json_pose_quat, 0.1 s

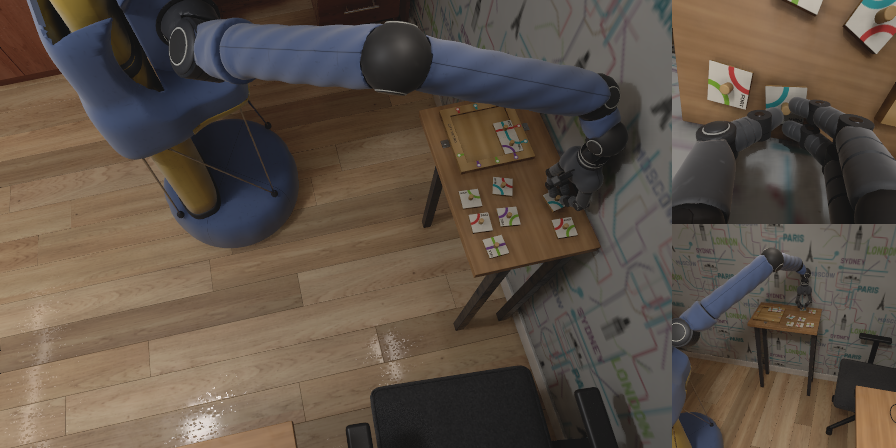R 723 -882 820, 3 1 -100, 8 100 1, 1, tips 0 -12 176, 15 15 178, -15 9 177. Base. Camera 5 -1180 1994, 14 38 -91, 89 -45 -5
{"arm": {"position": [0.723, -0.882, 0.820], "rotation": [0.013, 0.041, 0.999, 0.006], "gripper": 0.001, "thumb": [0.000, -0.012, 0.176], "index": [0.015, 0.015, 0.178], "middle": [-0.015, 0.009, 0.177]}, "base": [0.000, 0.000, 0.000]}

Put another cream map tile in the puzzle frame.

{"arm": {"position": [0.723, -0.875, 0.840], "rotation": [0.013, 0.041, 0.999, 0.005], "gripper": 0.000, "thumb": [0.000, -0.009, 0.175], "index": [0.015, 0.010, 0.177], "middle": [-0.015, 0.008, 0.177]}}
